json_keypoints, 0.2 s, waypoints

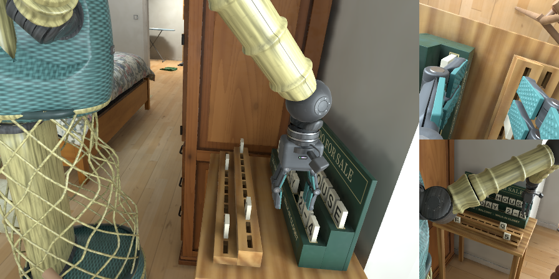R 685 -577 204, 4 0 -100, -98 18 -4, 60. Base. Camera 406 -1099 581, 13 91 -40, 99 -12 6
{"arm": {"points": [679.8, -576.1, 324.2, 723.7, -584.0, 205.9, 645.4, -569.3, 202.7]}, "base": [0.0, 0.0, 0.000]}

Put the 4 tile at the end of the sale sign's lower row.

{"arm": {"points": [643.5, -581.3, 341.1, 686.4, -589.3, 222.5, 608.1, -574.5, 219.9]}}
